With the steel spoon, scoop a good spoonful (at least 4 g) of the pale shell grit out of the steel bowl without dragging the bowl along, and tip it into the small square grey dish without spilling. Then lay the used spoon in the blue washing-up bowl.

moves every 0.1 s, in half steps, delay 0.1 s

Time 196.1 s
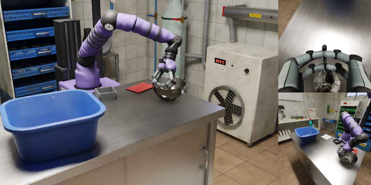C520 R526628622473585455415500553000t518492628i518505627m482510631r482491630e465548647

R502484504
R502488502
hold
R500496500
hold
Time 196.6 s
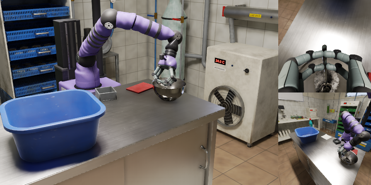C520 R527625623473585455415500553000t518492628i518505627m482510631r482491630e465547648

hold
hold
hold
R498500500
R494500499
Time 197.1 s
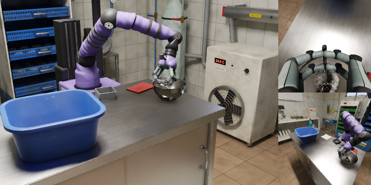C520 R527624623473585455415500552000t518492628i518505627m482510631r482491630e465547647

hold
hold
R500500500
R502500500
hold
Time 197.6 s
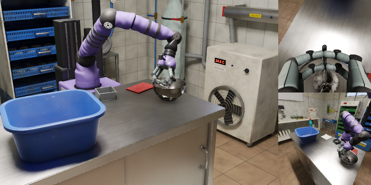C520 R526625622473585455415500553000t518492628i518505627m482510631r482491630e464546648

hold
R500494502498500502500
R502488504494500503500
R503480506485498507500e517502513
R503474508479498512500
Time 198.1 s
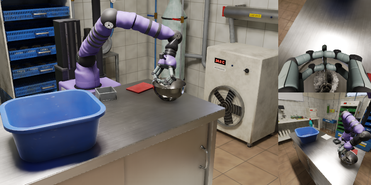C520 R527623623471583452415500552000t518492628i518505627m482510631r482491630e466546649

R507468513473498516500
R511464517468498517500
R510466519468496517500e542500546
R508468519468496517500e542498554
R510470521468498517500e541500558
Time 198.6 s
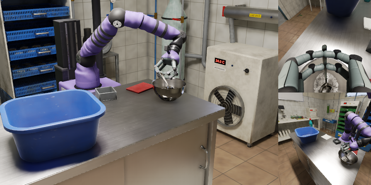C520 R529613626461561431413501549000t518492628i518505627m482510631r482491630e477546661

R512474523468498517500e543504558
R514478525468496517500e543508560
R514482527468496517500e541512564
R514486527471496516500e537514559
R512490523475498512500e532514549
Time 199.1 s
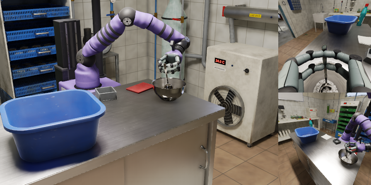C520 R533606633456528415411500546000t518492628i518505627m482510631r482491630e488549677

R509496517481498508500e523512536
R505498510490498505500e514508523
R502498504496500502500
hold
hold
